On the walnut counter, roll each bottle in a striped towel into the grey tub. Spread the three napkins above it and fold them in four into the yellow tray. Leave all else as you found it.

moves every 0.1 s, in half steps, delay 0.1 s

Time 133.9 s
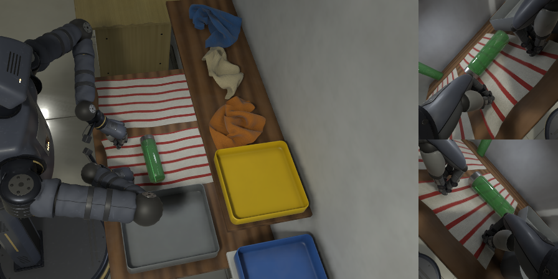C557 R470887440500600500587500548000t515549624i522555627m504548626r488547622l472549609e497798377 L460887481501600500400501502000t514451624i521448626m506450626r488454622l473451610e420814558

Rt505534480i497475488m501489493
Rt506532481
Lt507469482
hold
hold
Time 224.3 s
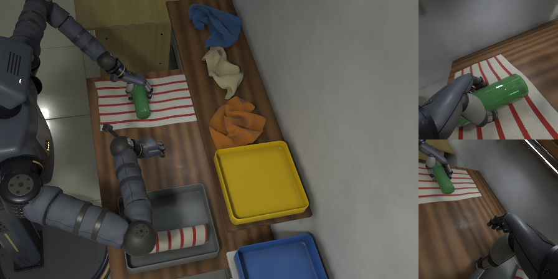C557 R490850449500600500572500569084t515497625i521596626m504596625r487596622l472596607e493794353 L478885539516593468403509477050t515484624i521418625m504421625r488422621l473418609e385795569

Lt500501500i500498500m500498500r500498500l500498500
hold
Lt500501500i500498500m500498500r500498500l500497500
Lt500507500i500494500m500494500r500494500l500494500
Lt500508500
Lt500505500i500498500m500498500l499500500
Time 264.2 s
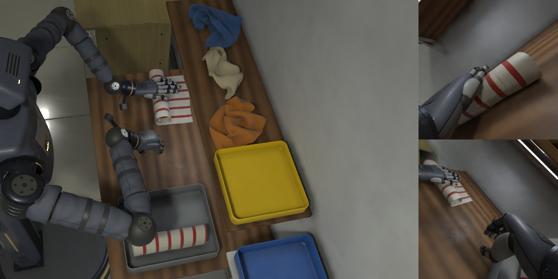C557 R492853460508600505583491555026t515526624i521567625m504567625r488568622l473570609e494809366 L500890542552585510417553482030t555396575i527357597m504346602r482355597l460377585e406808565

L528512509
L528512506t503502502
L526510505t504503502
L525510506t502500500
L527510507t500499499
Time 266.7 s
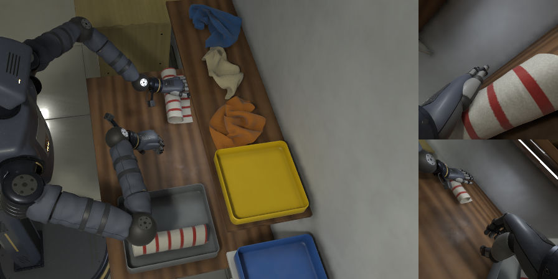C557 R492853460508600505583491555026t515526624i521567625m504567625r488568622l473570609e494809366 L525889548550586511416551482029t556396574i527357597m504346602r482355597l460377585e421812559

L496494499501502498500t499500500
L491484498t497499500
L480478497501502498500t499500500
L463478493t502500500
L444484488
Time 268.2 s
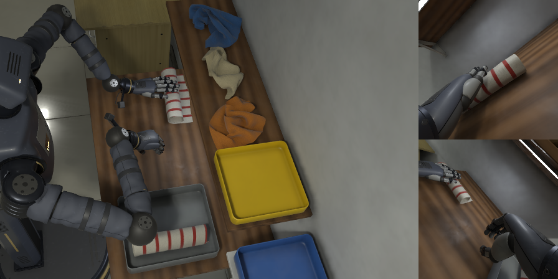C557 R492853460508600505583491555026t515526624i521567625m504567625r488568622l473570609e494809366 L497887541551585510416552485029t554396574i527357597m504346602r482355597l460377585e401806566

hold
hold
L500502500
L500506500
L500508500
L500508500
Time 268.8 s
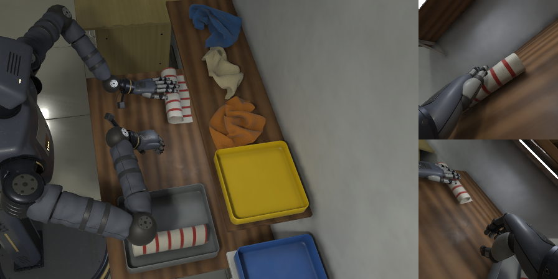C557 R492853460508600505583491555026t515526624i521567625m504567625r488568622l473570609e494809366 L497888541551585510416552485029t555396574i527357597m504346602r482355597l460377585e401807566

L500510500
L500510500
L500510500
L500510500
L500510500
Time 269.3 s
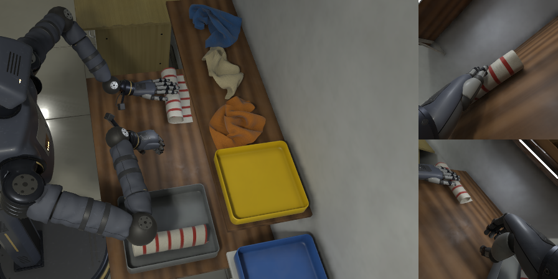C557 R492853460508600505583491555026t515526624i521567625m504567625r488568622l473570609e494809366 L497890541551585510416552484029t555396574i527357597m504346602r482355597l460377585e402808566

L501510498
L504510501
L509510502
L512512501
L515512503i500501502l500501502
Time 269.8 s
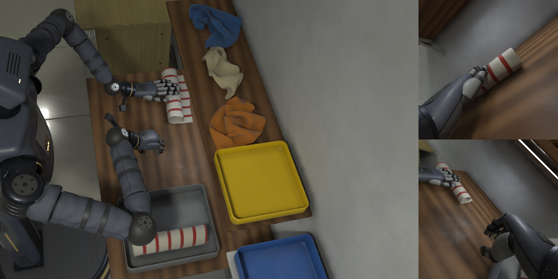C557 R492853460508600505583491555026t515526624i521567625m504567625r488568622l473570609e494809366 L499892542552585511416553485030t555396574i527356595m504346602r482354597l460376583e403810565

L518512503r500501501l500502503
L518510503l500503504
L519510504i499503504l500504505
L521510505t501500501i499503504l500504506
L522512507t501501502
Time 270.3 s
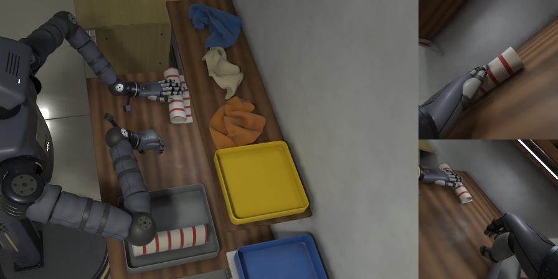C557 R492853460508600505583491555026t515526624i521567625m504567625r488568622l473570609e493809366 L504892543553584511417554485029t555395573i527355596m504346602r483355597l460375583e407812564

L522512507i500503503l500505505
L525514506t501502503l500504504
L527514507i500502501l500504504
L527514507t501503504i500500499l500504504
L527514507t501503505i500498498
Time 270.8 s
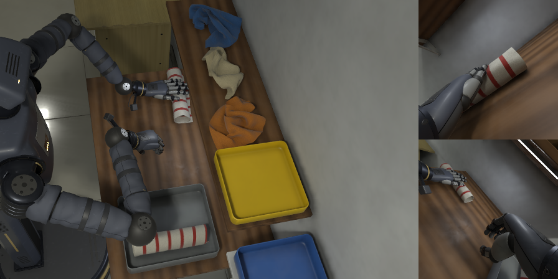C557 R492853460508600505583491555026t515526624i521567625m504567625r488568622l473570609e493809366 L511892544553584510417554485027t555394571i527359599m504346602r483355598l460378586e411813562

L527514507t501504506
L528514506l499501502
L527514507t501504507l499500501
L528514509l499500500
L528516509t500504507l500499499
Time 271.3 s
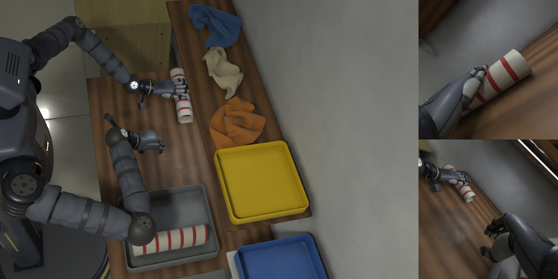C557 R492853460508600505583491555026t515526624i521567625m504567625r488568622l473570609e493809366 L518891545553584509417554484029t556395573i527356597m504346602r483355598l460379588e414813561

L528516509t502504505l501498498
L528516509t500504506l501498497
L527518510t501504506l500498497
L527516507l500499498
L525516506t501504505
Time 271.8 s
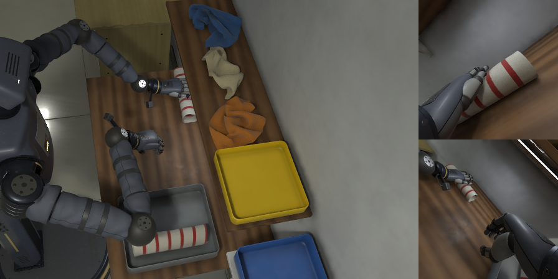C557 R492853460508600505583491555026t515526624i521567625m504567625r488568622l473570609e493809366 L527890546552585509417553484030t556397576i527356597m504346602r483355598l461379587e420815558

L524516508
L524516508t502503503
L524514508
L524514505
L522514504t501501501
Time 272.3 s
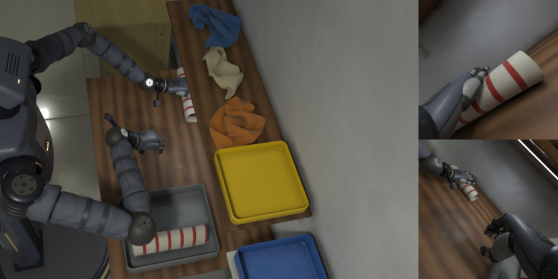C557 R492853460508600505583491555026t515526624i521567625m504567625r488568622l473570609e494809366 L533890548552585509416552484032t556398577i527356597m504346602r483355598l461379588e425816555

L519512504t501501500
L518512503t501500499
L519512504
L519512501t501499499
L516512502
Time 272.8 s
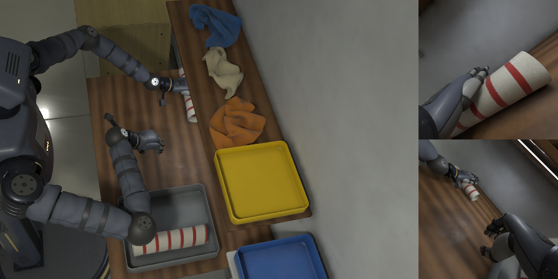C557 R492853460508600505583491555026t515526624i521567625m504567625r488568622l473570609e494809366 L538889549551585509416552484031t556398576i527356597m504346602r483355598l461379588e427816553

L510512503t500499499
hold
Lt499499499
L499512502
hold
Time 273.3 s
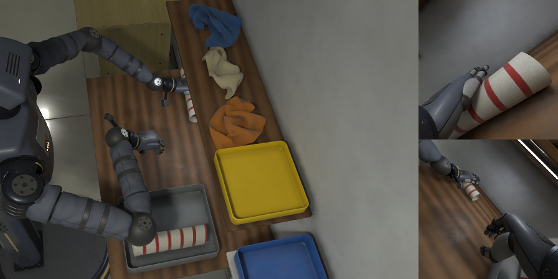C557 R492853460508600505583491555026t515526624i521567625m504567625r488568622l473570609e493809366 L540889549551586510416552484030t556396574i527356597m504346602r483355598l461379588e429817552

L499510502t501500500
L497506500
L494498501t502501500
L494486501500500500500t499500500
L494472501499500502500t501500500
L493460502499500504500t498499500
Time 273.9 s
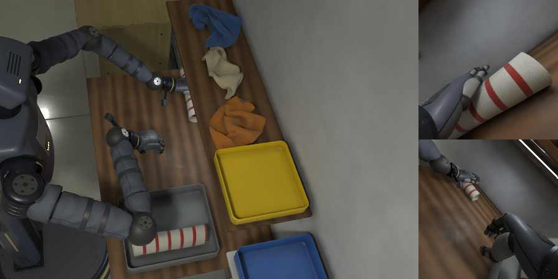C557 R492853460508600505583491555026t515526624i521567625m504567625r488568622l473570609e494809366 L539888550550586510416551484030t557397574i527356597m504346602r483355598l461379588e428814554

L492454501499500512500
L490452503496500519500
L489452502495500526500t501500500e526398509
L488452503495500531500e530388500
L488450506495500531500t499500500e530394493
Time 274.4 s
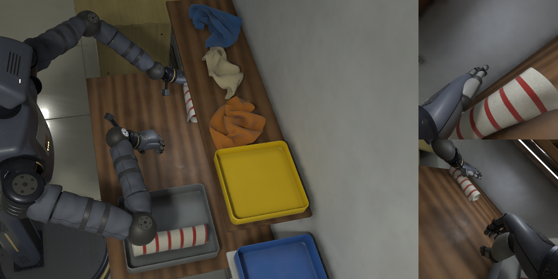C557 R492853460508600505583491555026t515526624i521567625m504567625r488568622l473570609e494809366 L536876550536593508409537483030t557396574i527357597m504346602r482355598l461379587e432793557

Re500500500 L488456503494500528500t497499500e529404481
L490466503495500521500t496499500e525424479
L493478502497500515500t499500500
L498488503
hold
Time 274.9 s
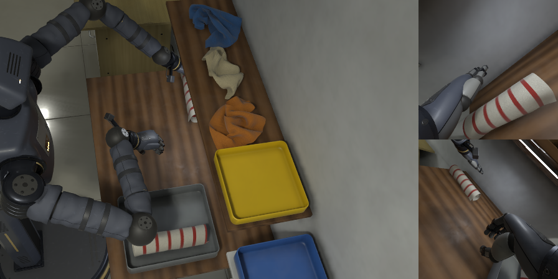C557 R492853460508600505583491555026t515526624i521567625m504567625r488568622l473570609e494809366 L533868551519598504403519482029t554396574i527357597m504346602r482355598l461379587e437777554

L498500499
hold
hold
Lt503502501i500502502m500501500
Lt519519512i498510510m500507506r500502502
Lt521547530i497518517m500519515r502511510l501501501
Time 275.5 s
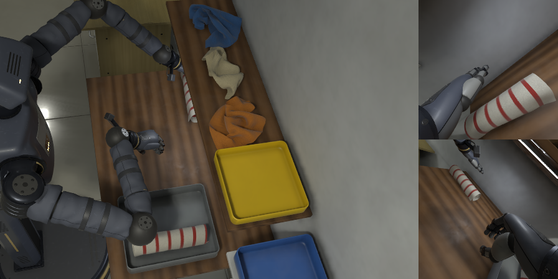C557 R492853460508600505583491555026t515526624i521567625m504567625r488568622l473570609e494809366 L533867551518598504403518482031t562401577i526360601m504349604r483356598l461378587e437775553

L500500500t499575544i496526520m499532519r503517514l505507508
Lt456588538i496526516m499531515r504531519l508512511
Lt446569520i498519510m500526508r503525514l509512510
Lt460540503m500515503r502518508l506508506
Lt483518497l503504503
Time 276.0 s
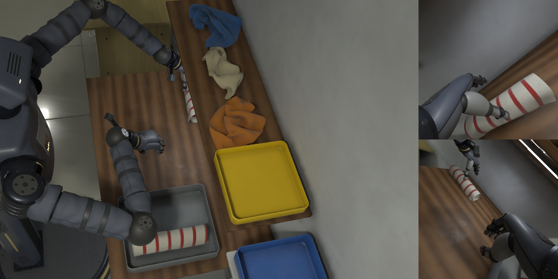C557 R492853460508600505583491555026t515526624i521567625m504567625r488568622l473570609e494809366 L533867551517598504403518482096t525506625i521392624m504392625r487390621l471394601e437775553

Lt490507498
L500502500
L500508500499500502500
L500516500499498504500e508510496
L503526500500498507500e512520494
